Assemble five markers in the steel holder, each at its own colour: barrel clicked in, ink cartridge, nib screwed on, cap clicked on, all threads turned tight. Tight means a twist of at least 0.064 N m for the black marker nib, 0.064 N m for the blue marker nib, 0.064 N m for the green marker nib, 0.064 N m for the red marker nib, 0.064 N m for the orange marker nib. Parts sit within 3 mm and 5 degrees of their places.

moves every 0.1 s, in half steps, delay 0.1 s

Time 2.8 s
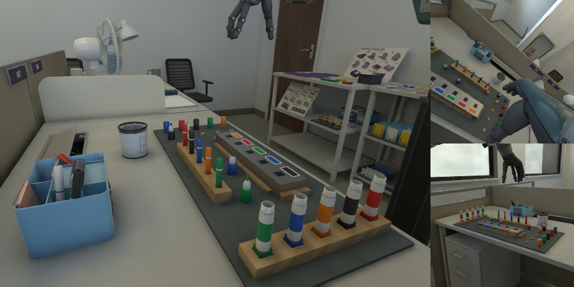C521 R528494445500600501408500461096t515488623i521606624m504606625r487607622l472604602e583448530

Ri501500500m501500500r500484501l500495502
Ri502500500r500456492l502471507
R503500500i502500500m502500500r502438465l506442491
Rr503452448l507442463
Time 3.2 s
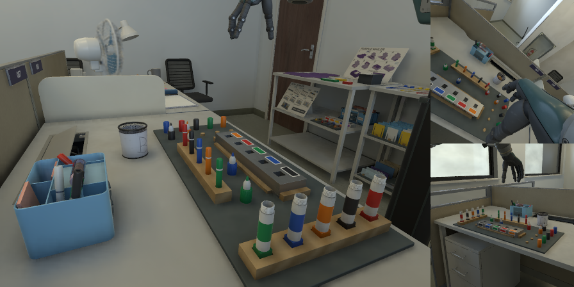C521 R528494445500600501408500461096t515488623i522605624m505606625r487574619l473585608e583448529

Rr502479458l505467455
Rl501493467
Rr500500495l500500489
Rr500500498l501500498
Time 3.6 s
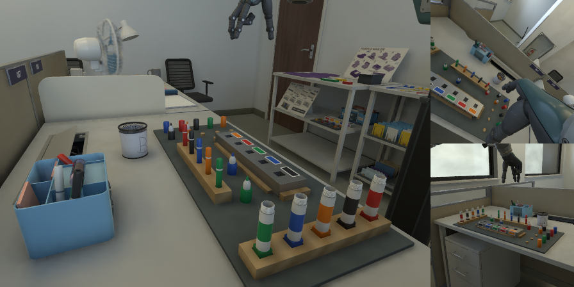C521 R528494445500600501408500461096t515488623i523606624m506606625r490540570l478539563e584448530

R503504500r500500498l501500498
R503514500r500500498l500501497e504516501
R503528497r500500498l500500498e504532501
R503542497r500500498l500500499e501542501
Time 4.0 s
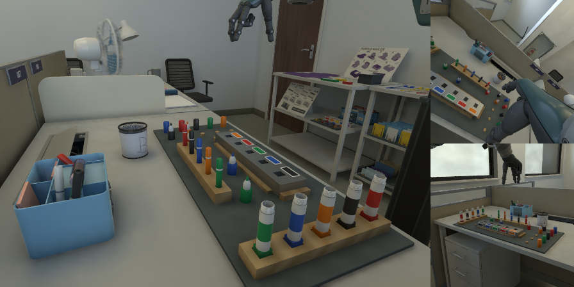C521 R528496445500600501408500461096t515488623i523606624m506606625r490540568l479539560e584449530

R501552499e504542501
R504552499r500501499e506542503
R504544499e504542501
R504540499e504542501
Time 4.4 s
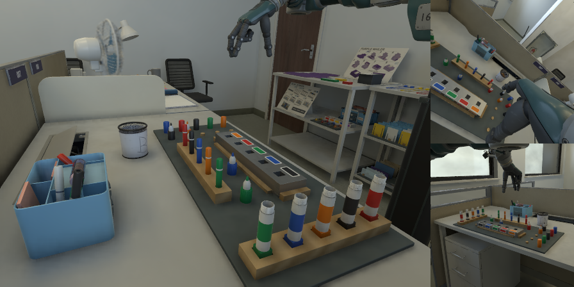C521 R528507445500600501408500461096t515488623i523606624m506606625r490540566l479539560e584458530

R501540499e504542501
R501540499e504542501
R501540499e504542501
R504542499e504542501
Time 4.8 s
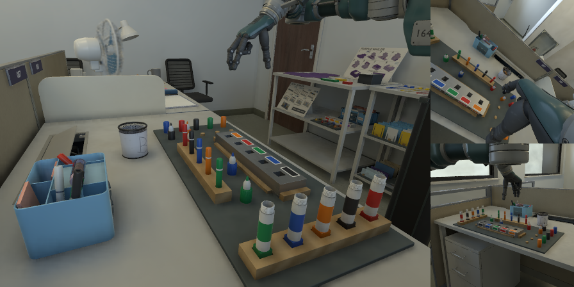C521 R528516445500600501408500461096t515488623i523606624m506606625r490540566l479539560e584467530

R504540499e504542501
R504540499e504542501
R501540499e504542501
R501538499e503542503
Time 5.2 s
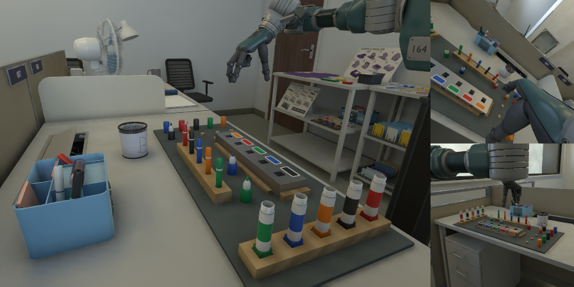C521 R528524445500600501408500461096t515488623i523606624m506606625r490540566l479539560e584476530

R501528499e501540501
R504514499e503524503
hold
hold
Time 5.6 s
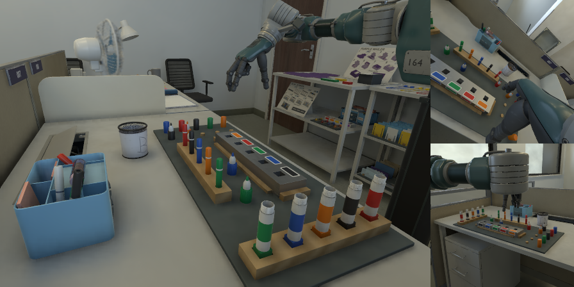C521 R528530445500600501408500461096t515488623i523606624m506606625r490540566l479539560e584484530

R501500499
hold
Ri501498501
R506492489500502500500t500506501i500491501m500494500
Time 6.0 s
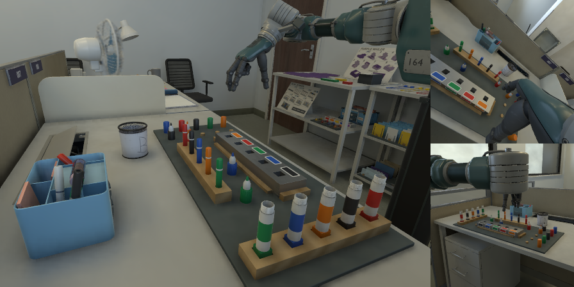C521 R528530445500600501408500461096t515488623i523606624m506606625r490540566l479539560e584484530

R507484473500504500500t500511501i500486501m500488500
R512486446499510501500t500511501i500488500m500488500
R516498417500514500500t500512500i500490500m500488500
R520508398500516500500t500513500i500489500m500488500
